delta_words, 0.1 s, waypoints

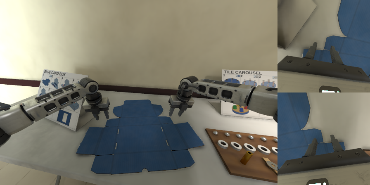R 211 356 474, -8 97 23, 100 7 7, 45. L -200 356 445, 5 97 23, 100 -7 7, 45. Base. Camera 409, 0 42 91, 100 0 0

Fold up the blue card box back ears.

R left 25 down 30 near 1 tipaway 2 cw 1 tipleft 1 L right 25 down 31 away 2 tipaway 2 tipright 1 B500500500
